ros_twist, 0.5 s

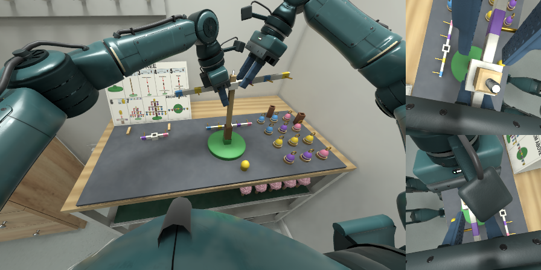R 502 -190 1169, 1 44 -90, 100 -1 1, 33. L 502 -142 1103, 0 -37 -93, -100 0 0, 9. Base. Camera 110 -12 1340, 71 -10 -70, -14 -99 0

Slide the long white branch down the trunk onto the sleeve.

right_twist: {linear: {x: 0.000, y: 0.000, z: 0.000}, angular: {x: 0.00, y: 0.00, z: 0.00}}
right_gripper: {position: 0.000}
left_twist: {linear: {x: 0.000, y: 0.000, z: 0.000}, angular: {x: 0.00, y: 0.00, z: 0.00}}
left_gripper: {position: 0.000}
cmd_vel: {linear: {x: 0.000, y: 0.000}, angular: {z: 0.000}}
